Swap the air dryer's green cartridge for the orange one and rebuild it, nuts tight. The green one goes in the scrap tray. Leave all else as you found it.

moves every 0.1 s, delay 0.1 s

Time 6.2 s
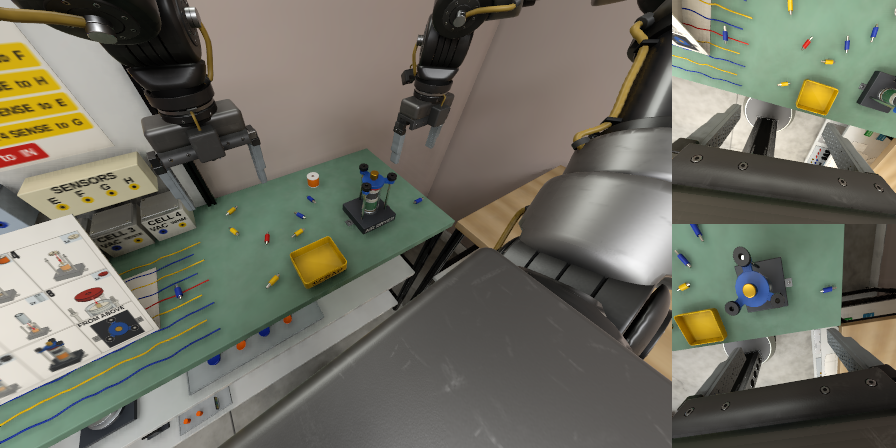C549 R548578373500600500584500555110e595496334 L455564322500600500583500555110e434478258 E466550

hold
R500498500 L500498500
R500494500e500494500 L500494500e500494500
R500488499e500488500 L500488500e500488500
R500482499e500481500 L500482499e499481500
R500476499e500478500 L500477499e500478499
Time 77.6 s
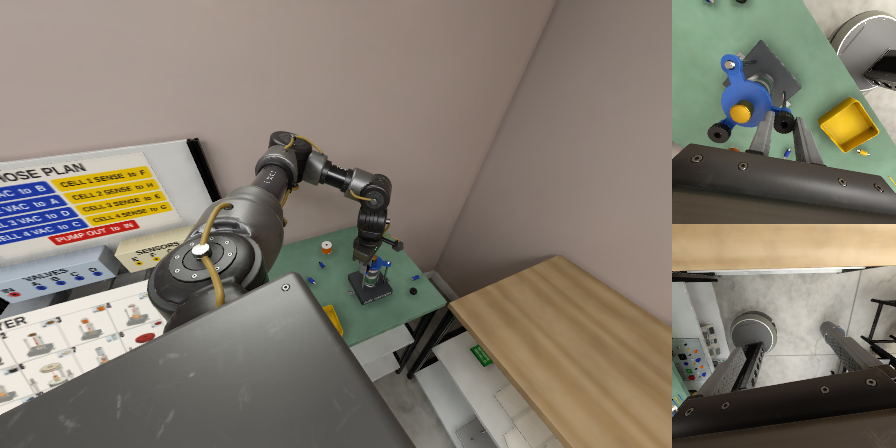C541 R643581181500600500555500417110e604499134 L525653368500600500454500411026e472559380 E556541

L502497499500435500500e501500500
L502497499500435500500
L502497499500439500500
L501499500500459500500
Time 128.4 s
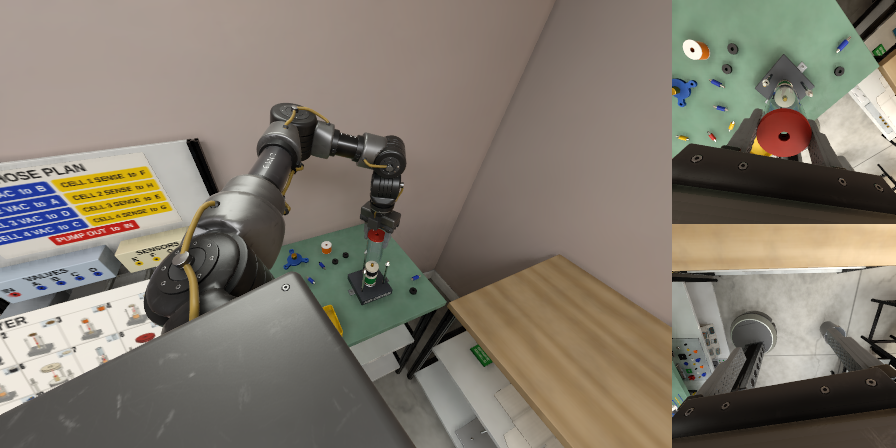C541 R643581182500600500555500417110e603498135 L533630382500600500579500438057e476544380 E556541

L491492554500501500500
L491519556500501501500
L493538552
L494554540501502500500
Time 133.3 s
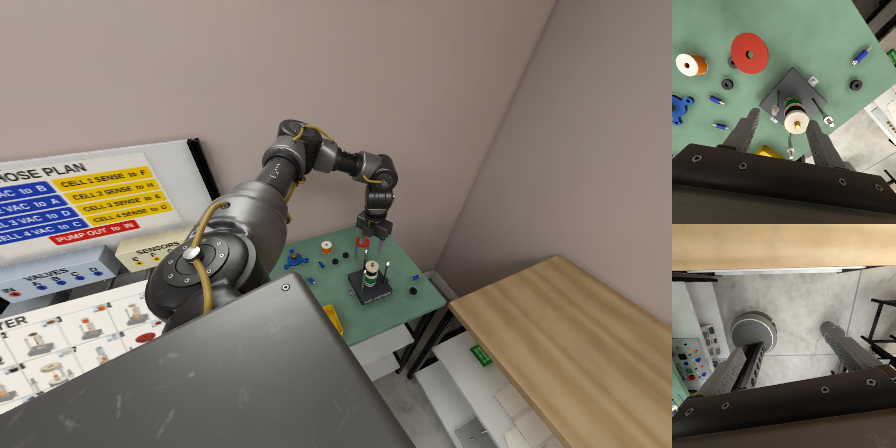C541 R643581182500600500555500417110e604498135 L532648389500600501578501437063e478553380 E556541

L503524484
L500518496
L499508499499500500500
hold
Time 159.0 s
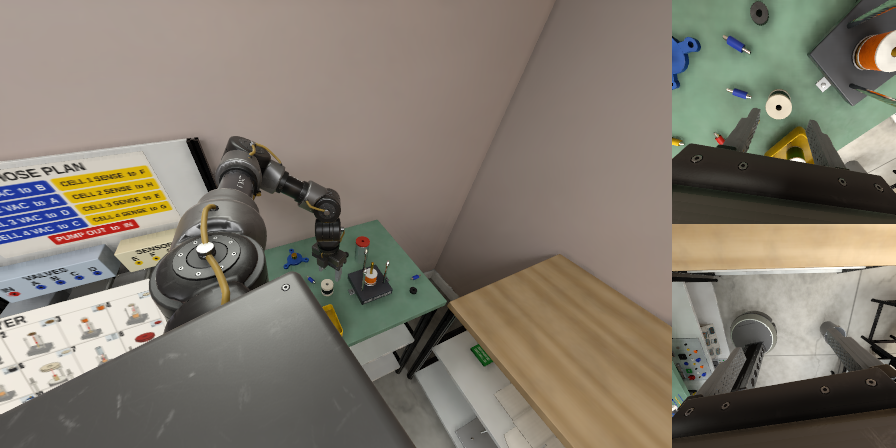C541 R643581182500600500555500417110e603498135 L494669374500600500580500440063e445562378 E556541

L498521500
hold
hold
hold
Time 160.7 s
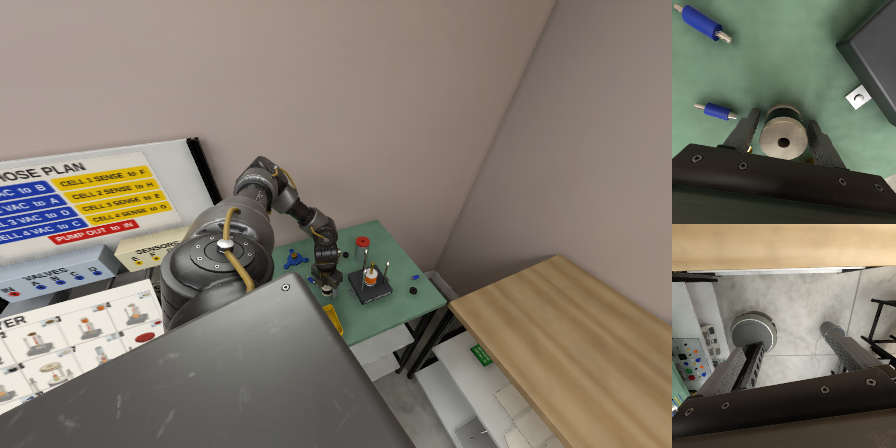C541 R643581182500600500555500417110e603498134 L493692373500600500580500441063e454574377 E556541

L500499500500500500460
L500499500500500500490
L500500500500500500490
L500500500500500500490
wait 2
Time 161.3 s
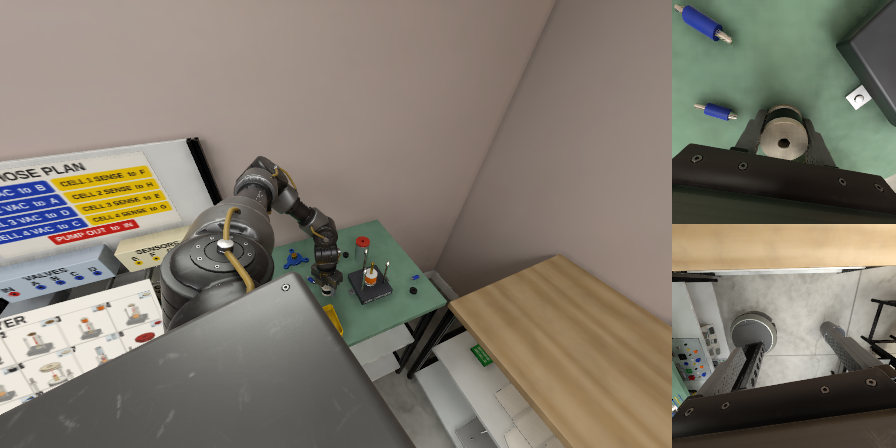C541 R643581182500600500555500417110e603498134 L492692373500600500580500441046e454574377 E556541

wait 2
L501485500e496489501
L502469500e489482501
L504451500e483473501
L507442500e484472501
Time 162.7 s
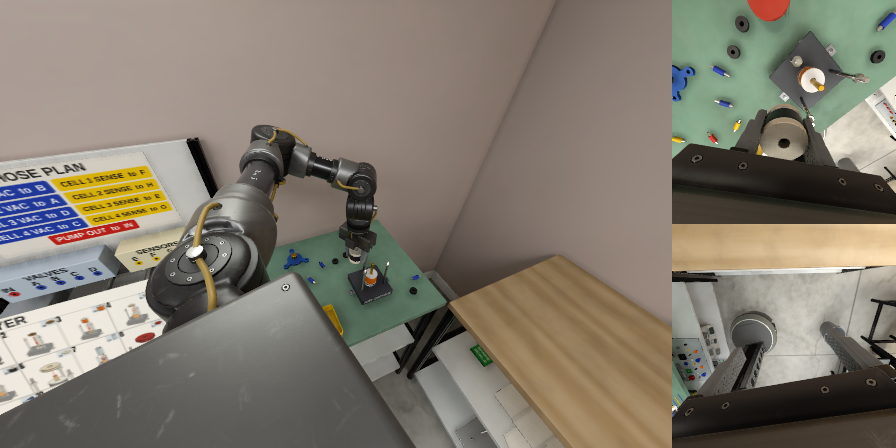C541 R643581182500600500555500417110e603498134 L520648377500600500579500439046e462556380 E556541

L537517505
L518522502
L505516501
hold
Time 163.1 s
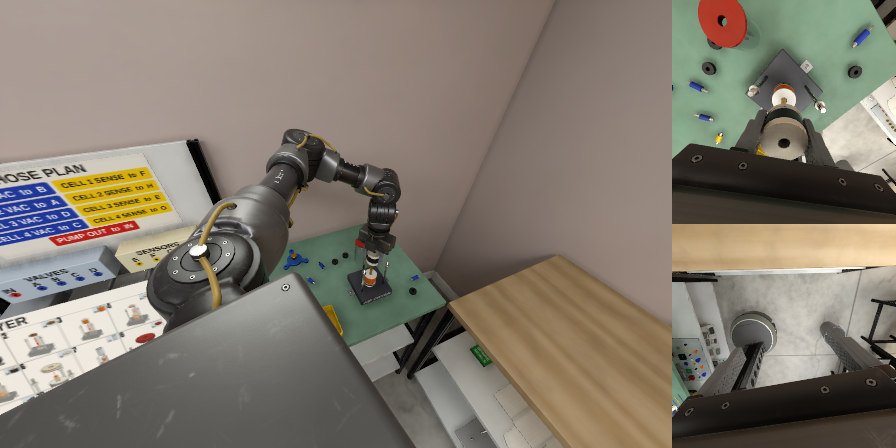C541 R643582182500600500555500417110e603499134 L533655379499600500579500438046e479558380 E556541

hold
hold
hold
hold
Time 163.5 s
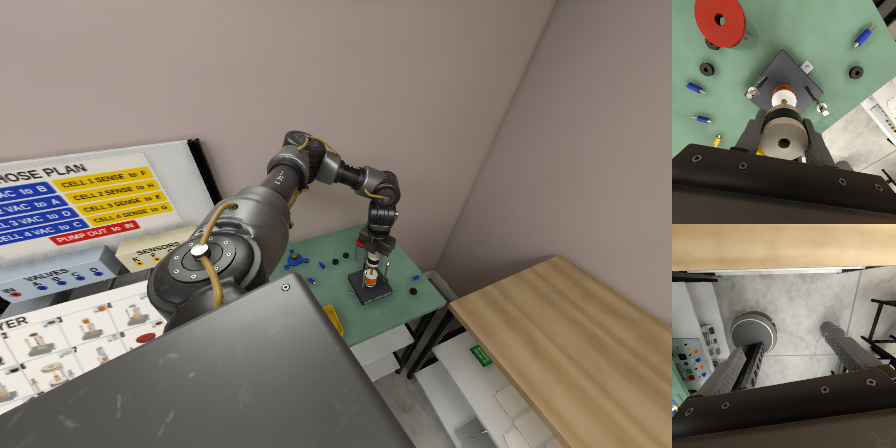C541 R643582182500600500555500417110e604499134 L534656379500600500579500438046e480559380 E556541

hold
L499500500
L499502500
L499508499
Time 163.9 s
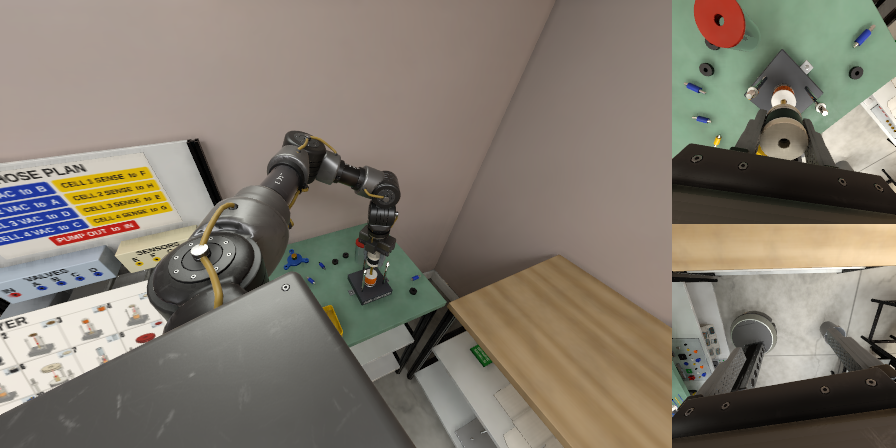C541 R643582182500600500555500417110e604499134 L534656379500600500579500438046e480559380 E556541

L500513499
L500516500
L500514500
hold
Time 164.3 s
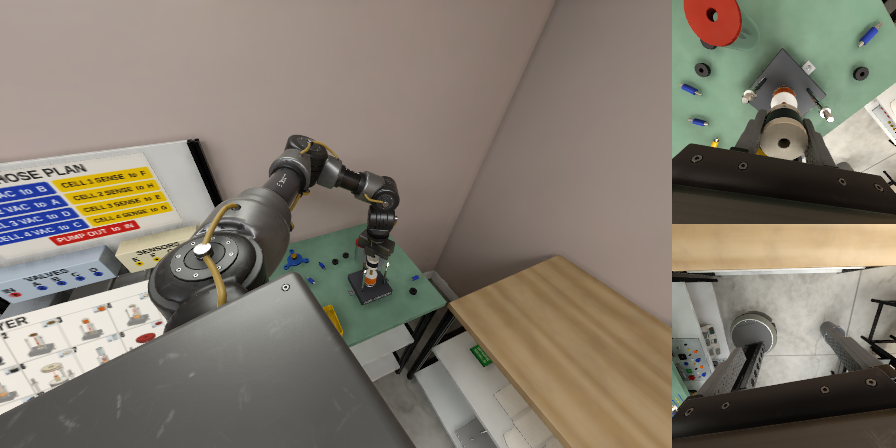C541 R643582182500600500555500417110e604499134 L533661379500600500579500438046e480561379 E556541

hold
L499500499
hold
hold
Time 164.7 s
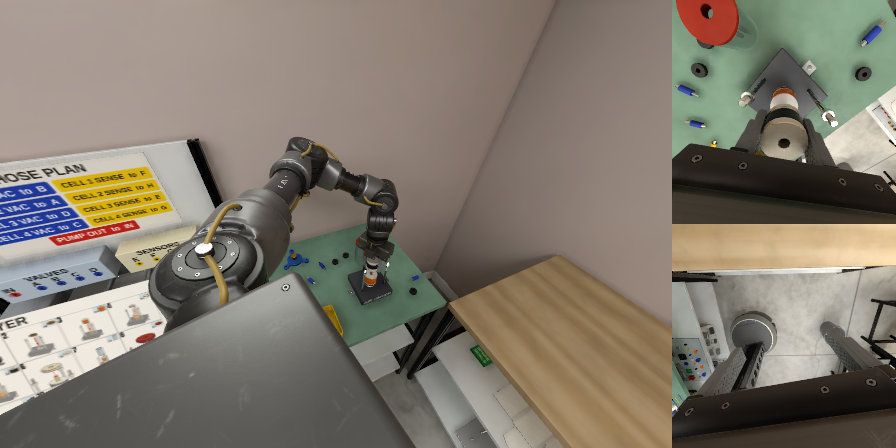C541 R643582182500600500555500417110e604499134 L533662379500600500579500438046e481563379 E556541

L500506500
L500513500
L500518499
L500519499
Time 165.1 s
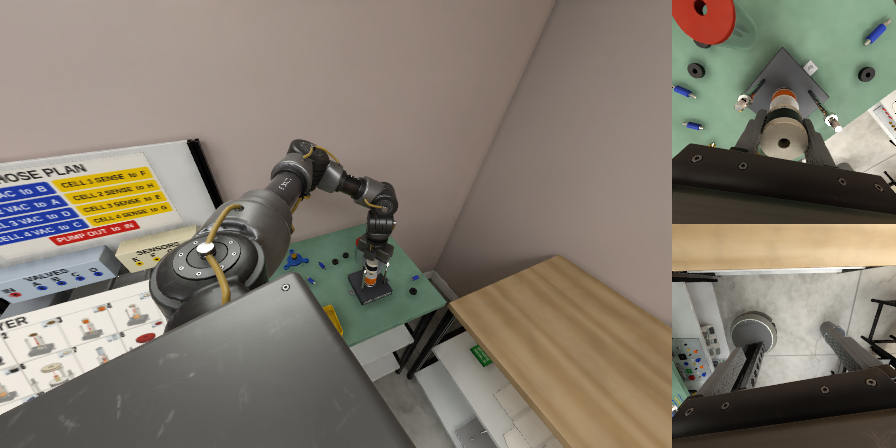C541 R643582182500600500555500417110e604499134 L533665379500600500579500438046e481564379 E556541

L500519499
L500517499500501500517e505508498
L499511499e504503499
L500505499500500500500
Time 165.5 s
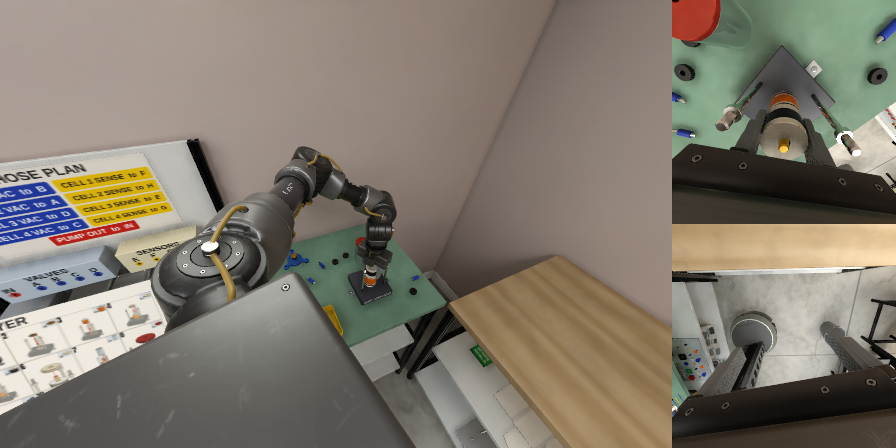C541 R643582182500600500555500417110e604499134 L533673378500600500578500438052e483568378 E556541

hold
hold
hold
L500489501
L500476501
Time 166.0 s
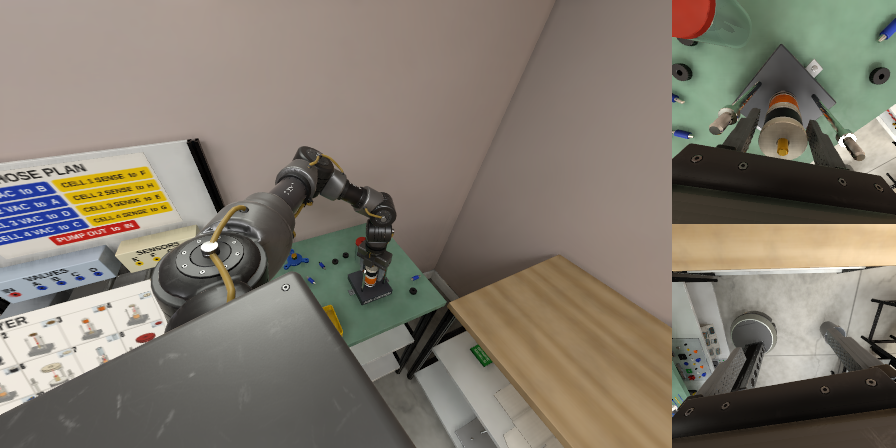C541 R643581182500600500555500417110e604499134 L533673378500600500579500438063e484568378 E556541

L500460500
L499450501
L499446507
L497449516e490470503
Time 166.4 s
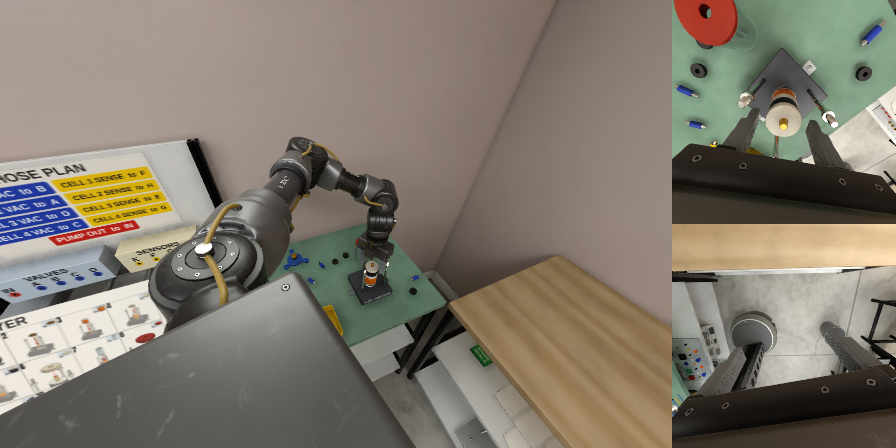C541 R643581182500600500555500417110e604498134 L534660379500600500579500438063e480561379 E556541

L495463531
L493480544500499500511
L492500553
L492515556500499500500
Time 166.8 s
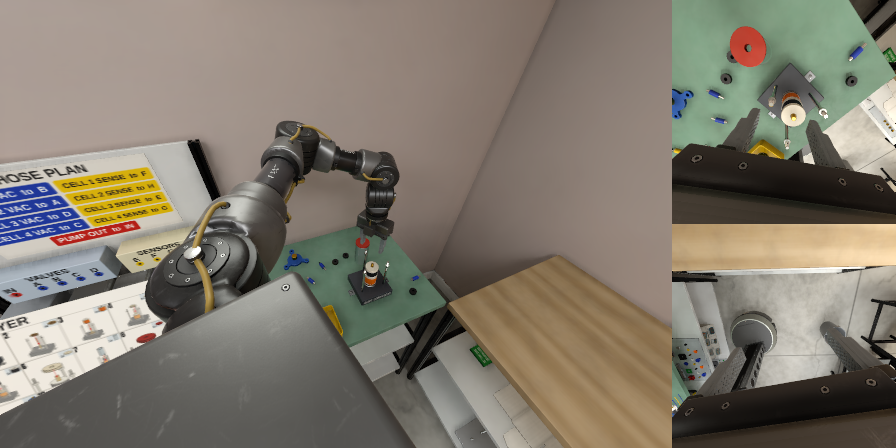C540 R643582182500600500555500417110e604499135 L532645390500600500579500438063e476553380 E556541

L492528552500499501500
L493533545
L496533529
L498529515
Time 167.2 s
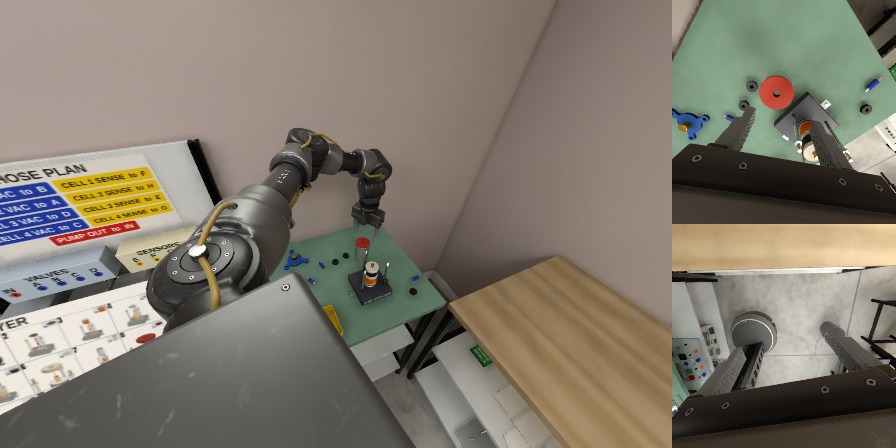C541 R643582182500600500555500417110e604499134 L529652407500600499580500439074e483559379 E556541

L499519504
hold
hold
L500500500
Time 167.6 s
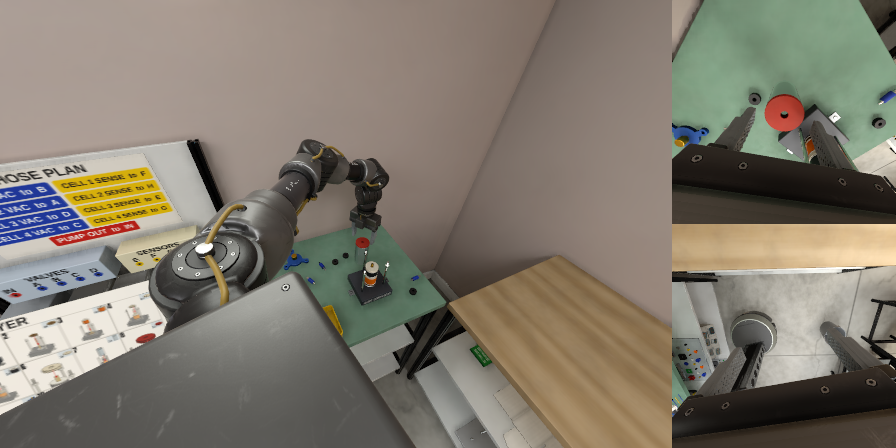C541 R643582182500600500555500417110e604499134 L528661413499600499580500439074e487564378 E556541

hold
L500505500
L500514499
L500523499
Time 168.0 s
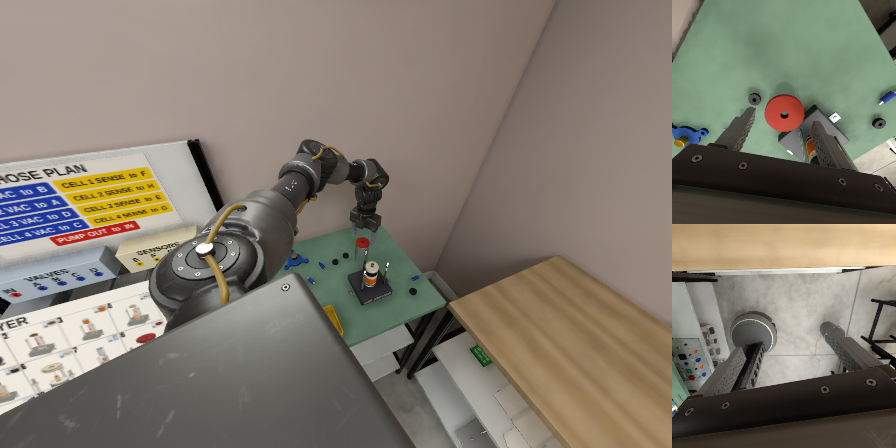C541 R643582182500600500555500417110e604499134 L528662413500600500580500439074e487564378 E556541

L500526499
L500524500e507514496
L500519500e507509497
L501511500
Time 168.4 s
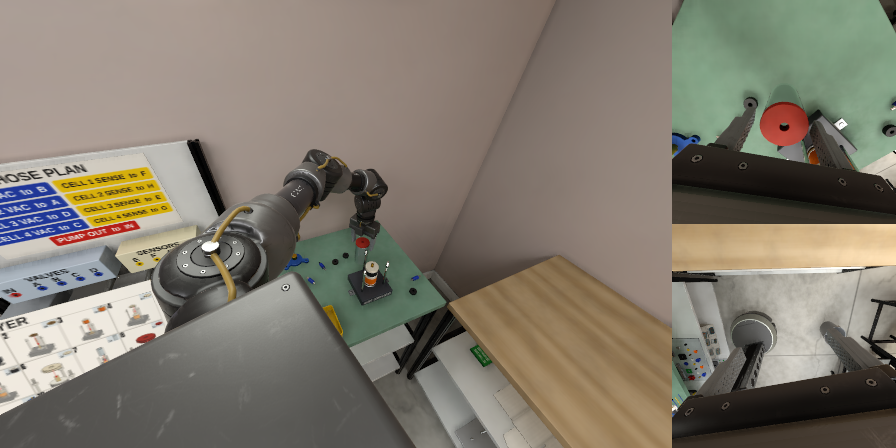C541 R643582182500600500555500417110e604499134 L528671413500600500580500439074e490570377 E556541

L500504500
hold
hold
L500500500500500499460
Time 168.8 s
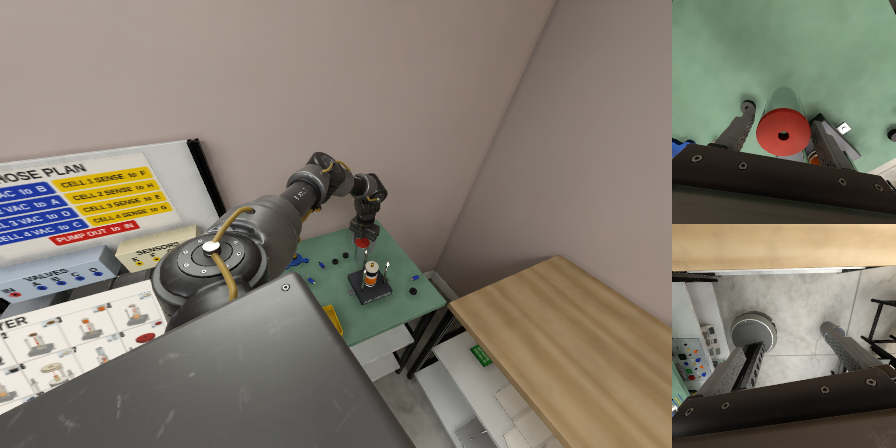C541 R643581182500600500555500417110e604499134 L528673413500600500580500439074e491571376 E556541

L500500500500500500460
L499500500500500500460
L500500500500500500460
L500500500500500500490
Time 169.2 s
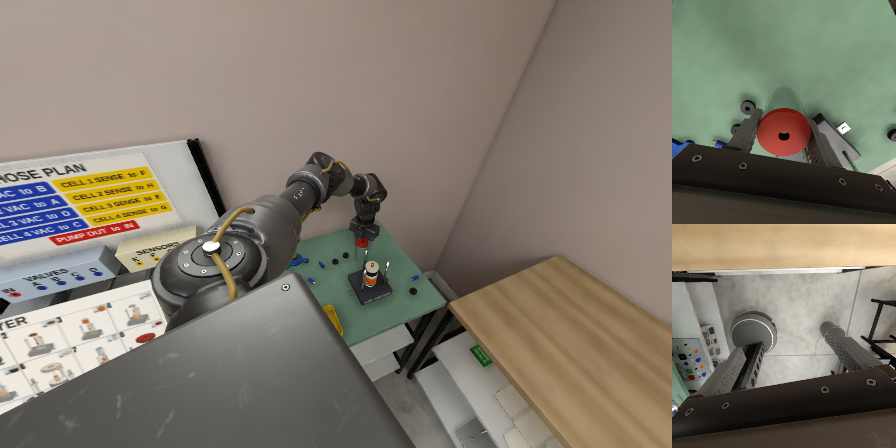C541 R643581182500600500555500417110e604499134 L528673413500600500580500439057e491571376 E556541

L500500500500500500490
L500500500500500500490
hold
hold
hold
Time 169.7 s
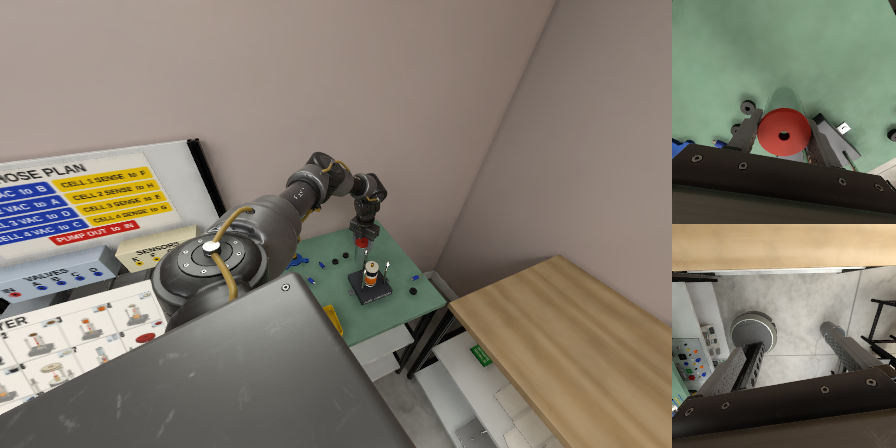C541 R643581182500600500555500417110e604499134 L528673413500600500580500439057e491571376 E556541

hold
L500486500
L500469499
L500449498
L500438495
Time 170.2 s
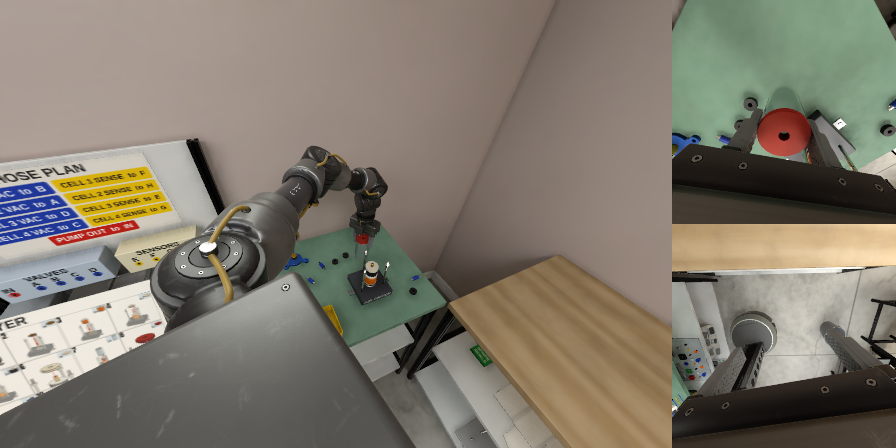C541 R643581181500600500555500417110e603499134 L528666413500600500580500439057e488568377 E556541

L501433491
L502433486e482461503
L504435478500501500500e483458501
L505440469e487454498
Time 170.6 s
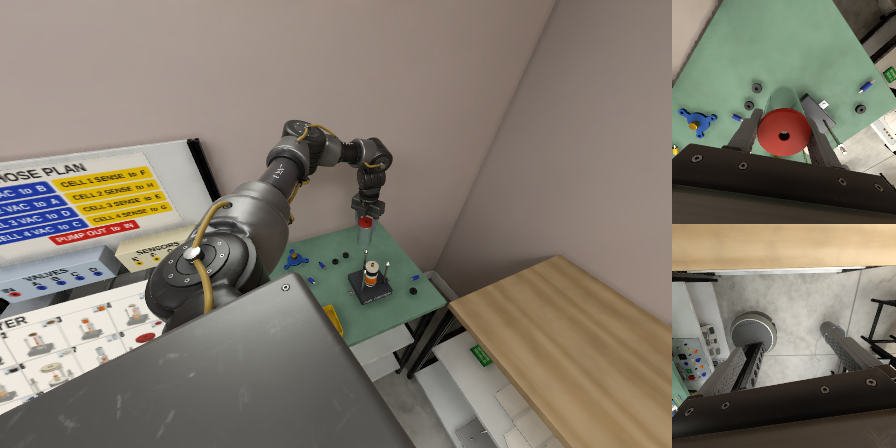C541 R643581182500600500555500417110e604498134 L529641409500600500579500439057e481553380 E556541

L507454456e489462497
L507472446499501501500e493476497
L508496441e497492499
L508516446e505503500
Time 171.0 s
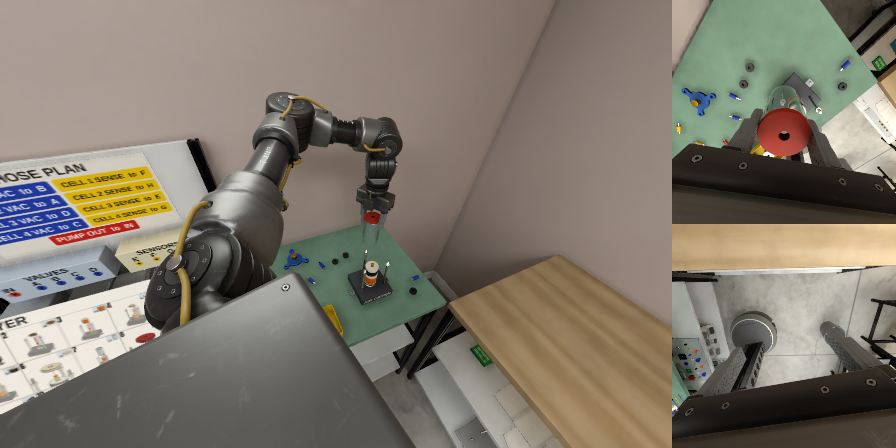C541 R643581182500600500555500417110e604499135 L532625392500600501579500438057e475539379 E556541

L506529462e508511501
L503530480
L501520493
hold
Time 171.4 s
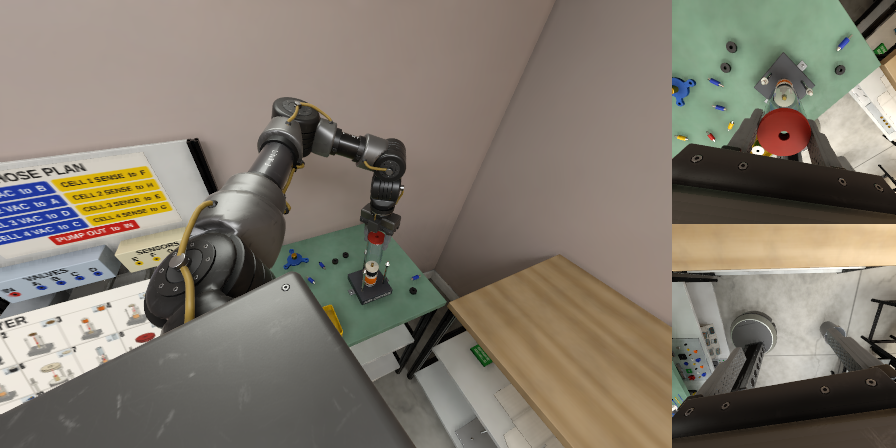C541 R643581182500600500555500417110e603498134 L533635379500600500579500438057e477542379 E556541

hold
hold
hold
hold
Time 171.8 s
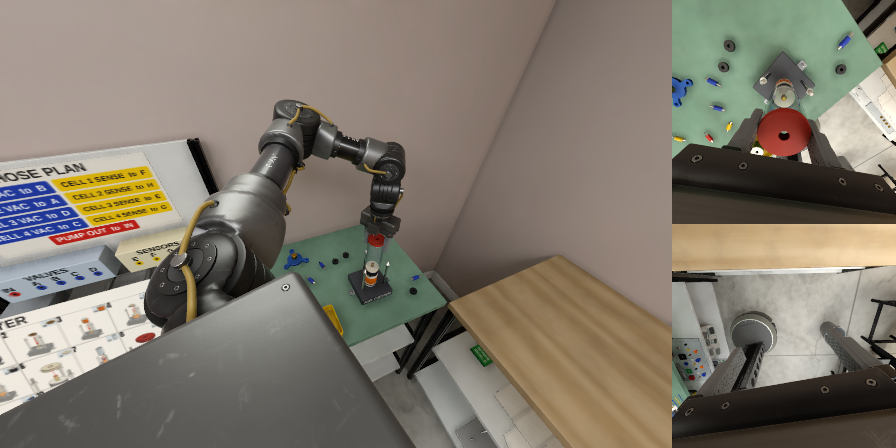C541 R643581182500600500555500417110e604498134 L534636379500600500579500438057e478543379 E556541

hold
L500508500
L499515499
L499518499
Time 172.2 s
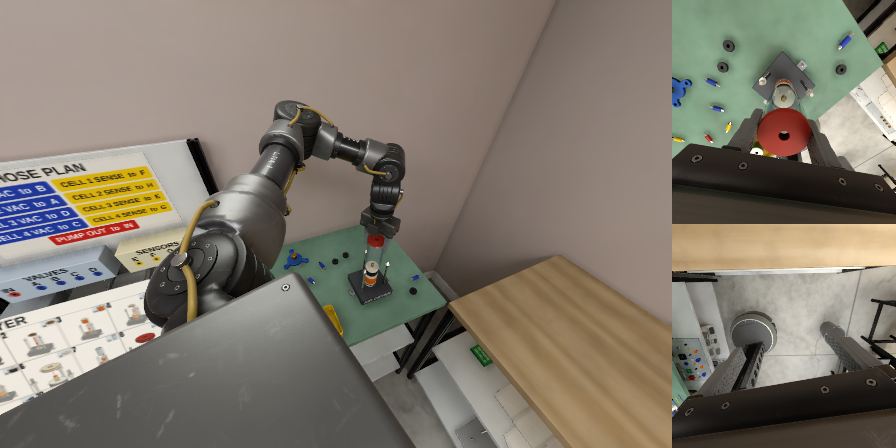C541 R643581182500600500555500417110e604498134 L534638379500600500578500438057e478543379 E556541

L500515500
L500513500
L500511500
L500507500
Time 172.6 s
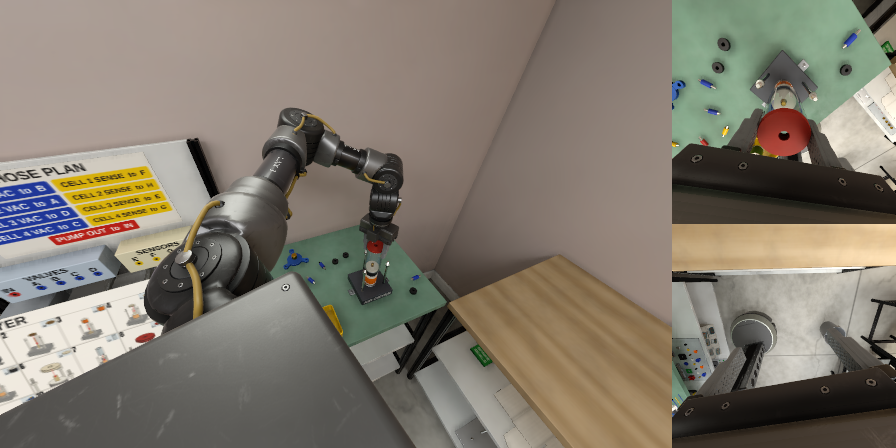C541 R643581182500600500555500417110e603498134 L534643379500600500578500438057e479547379 E556541

L500503500
hold
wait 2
L500504500
L500509500
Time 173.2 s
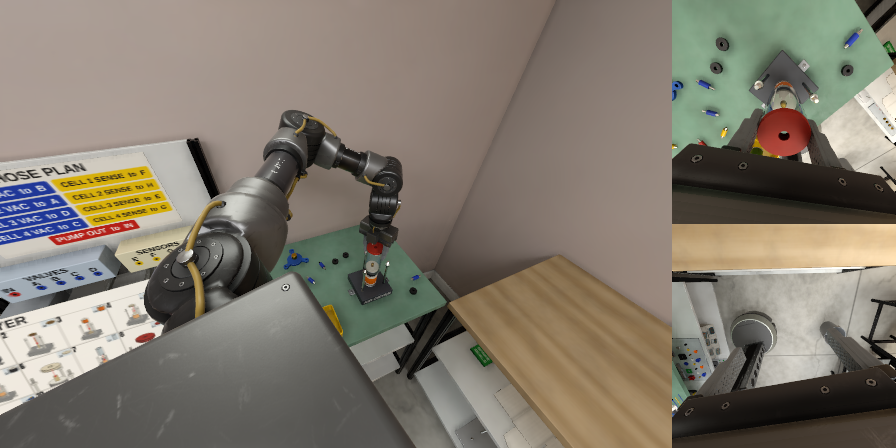C541 R643581182500600500555500417110e604498134 L534645379500600500578500438057e479548380 E556541

L499513500
L500513500
L500513500
L500513499
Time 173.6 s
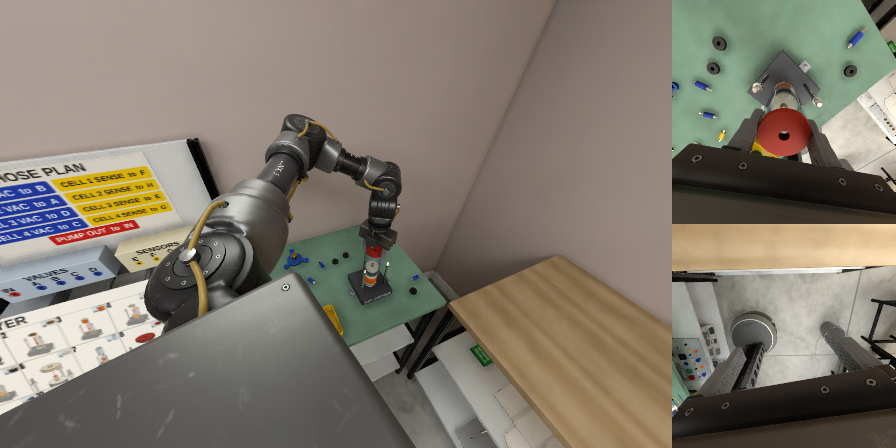C541 R643581182500600500555500417110e603498134 L533649379500600500579500438057e480551380 E556541

L500513499
L499513500
L500513500
L500512500e501512500
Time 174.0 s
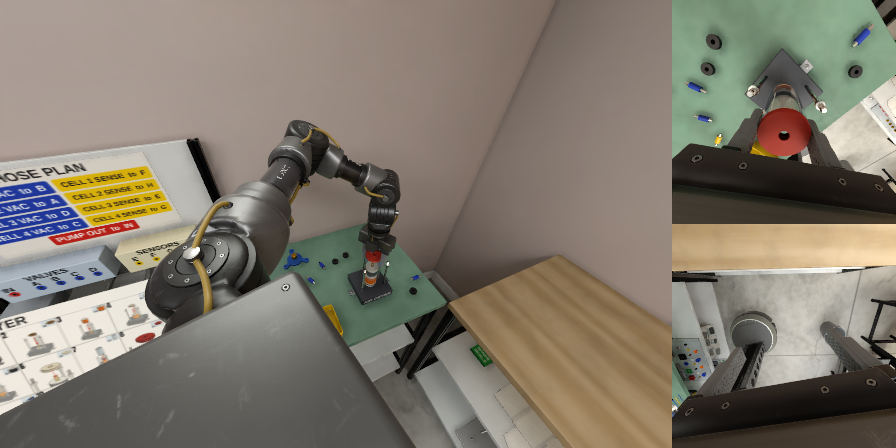C541 R643581182500600500555500417110e604498134 L533655379500600500578500438057e481554379 E556541

L500513499
L500513500
L500513500
L500512500
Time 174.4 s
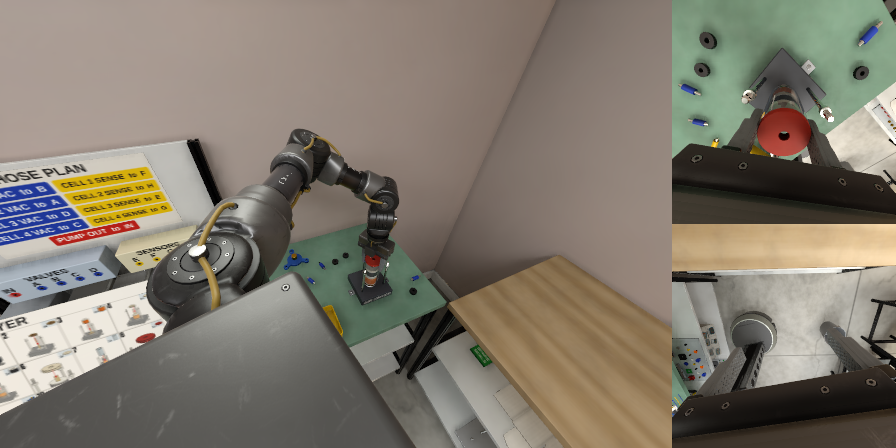C541 R643582182500600500555500417110e604499134 L534661379500600500579500438057e482559379 E556541

L500512500
L500512499500500500518
L500508499
hold
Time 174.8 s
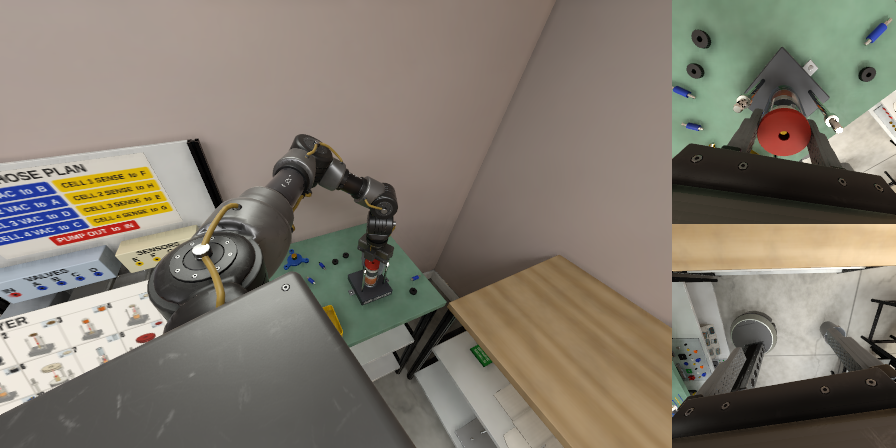C541 R643582182500600500555500417110e604499134 L534666379500600500579500438062e483562379 E556541

hold
hold
hold
L499488501
L499476501
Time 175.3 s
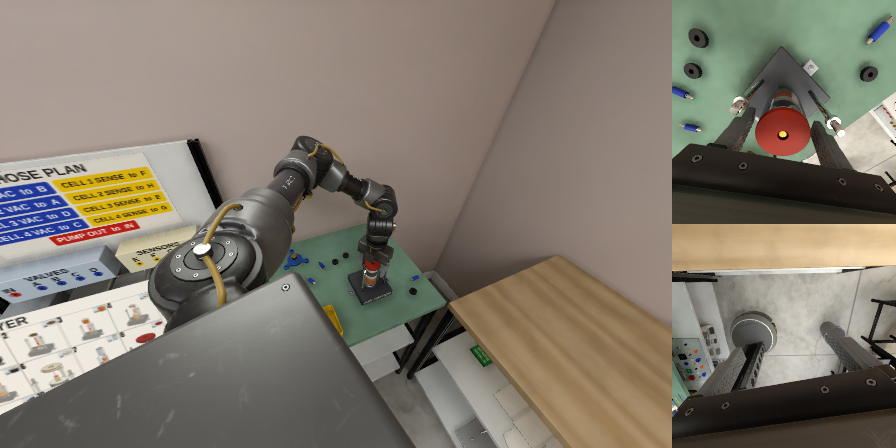C541 R643582182500600500555500417110e604499134 L534666378500600500578500438075e483562379 E556541

L496466502
L489465504e483478503
L474472511
L458484518500500500468
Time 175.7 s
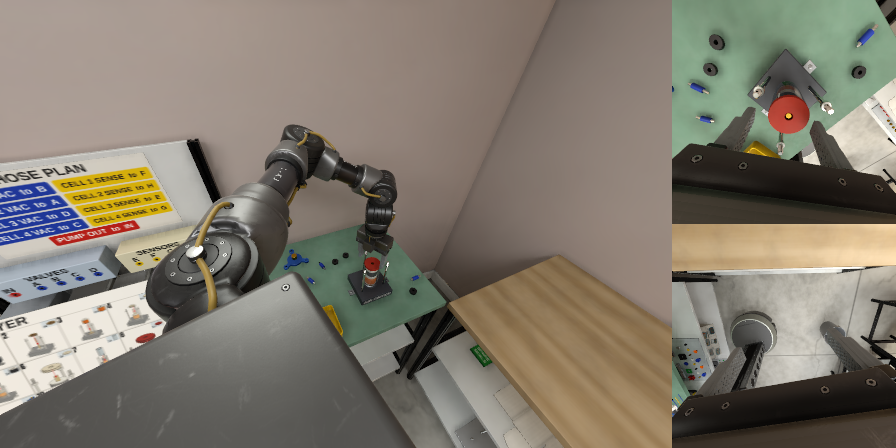C541 R643582182500600500555500417110e604499134 L532655379500600500578500438075e479556380 E556541

L445497523500499500500
L441505525
L441512525
L442515525
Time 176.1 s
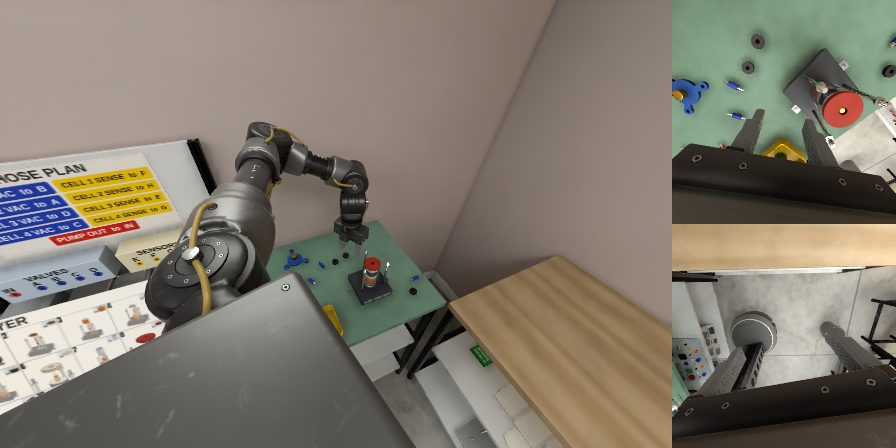C541 R643581182500600500555500417110e604499134 L511653389500600500579500439045e460554380 E556541

L443517524500499501500
L443519524
L443521524500499500500
L443523524
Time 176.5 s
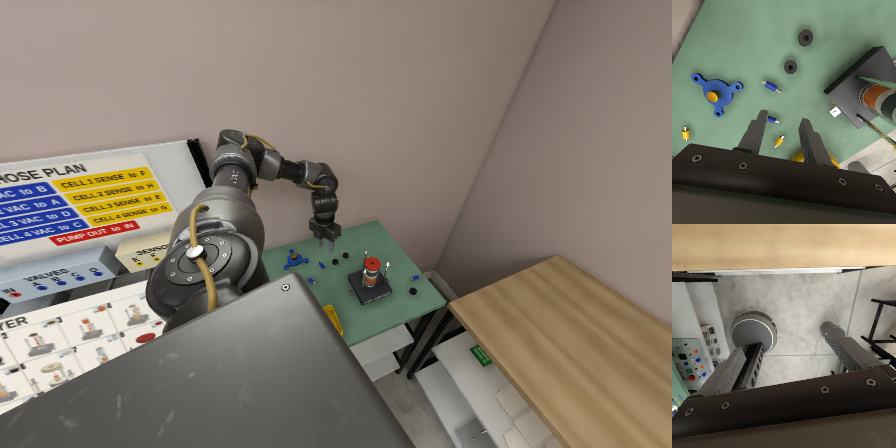C541 R643582182500600500555500417110e604499134 L488660398500600500579500439043e443557377 E556541

L444524524500499500500
L446526523
L449528522
L455529520501499500500
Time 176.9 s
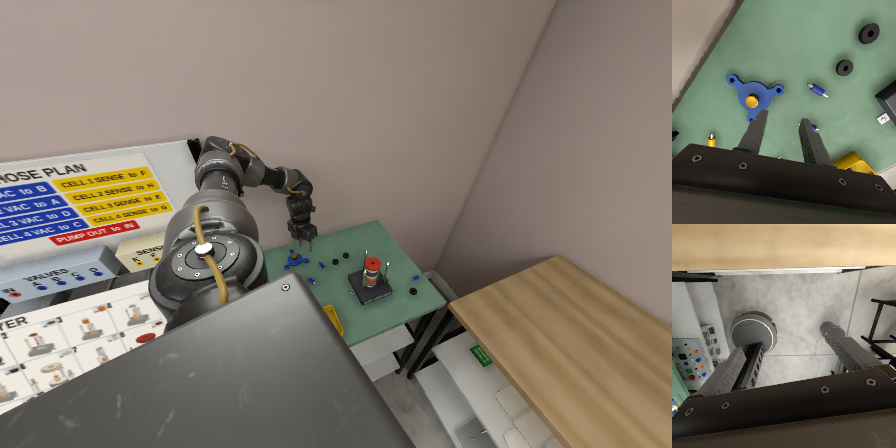C541 R643581182500600500555500417110e604499134 L467670407500600499580499440043e435560374 E556541

L469528514
L483525507
L495516502
hold
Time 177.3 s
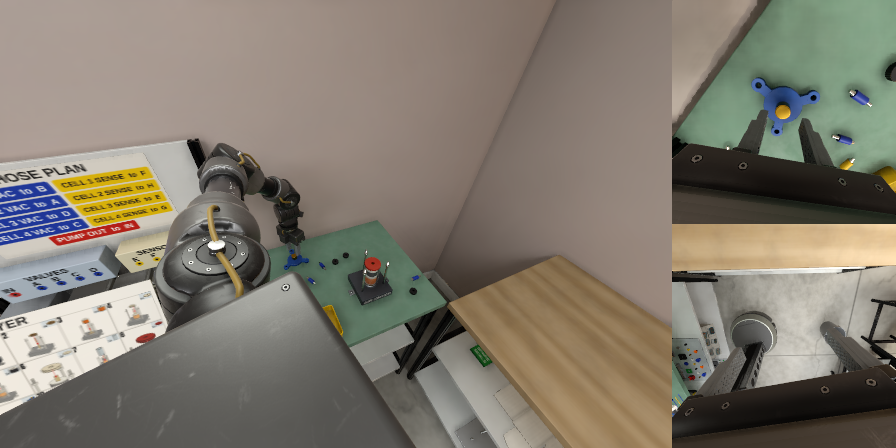C541 R643581182500600500555500417110e604499134 L456680412500600499580500440043e435565374 E556541

hold
hold
hold
L500510500
